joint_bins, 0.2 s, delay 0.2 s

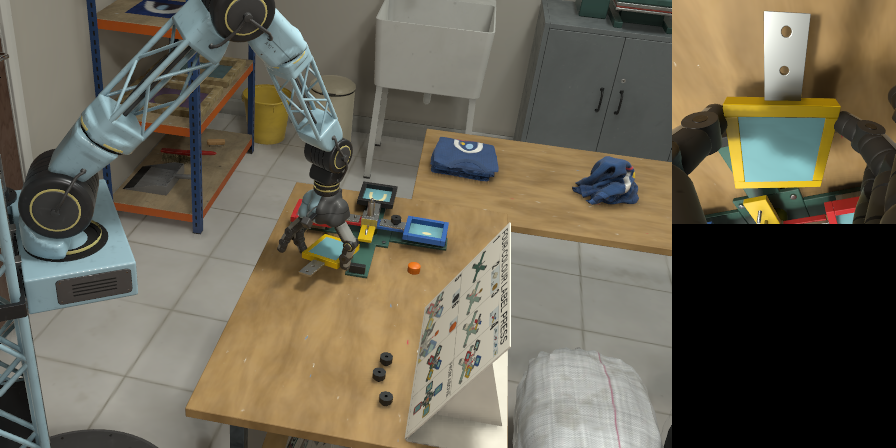R joints 14 37 22 117 -26 29 -100, 641 42 63, 2 2 -100, -59 81 0, 93, tips 0 -61 176, 30 98 175, 0 55 178, -30 102 174. Torso joints 544. Base. Camera -28 -1409 1117, 37 77 -52, 92 -39 7

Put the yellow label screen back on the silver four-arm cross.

122 131 123 110 143 164 150 130 128 128 128 128 128 128 128 128 128 128 128 128 128 128 128 128
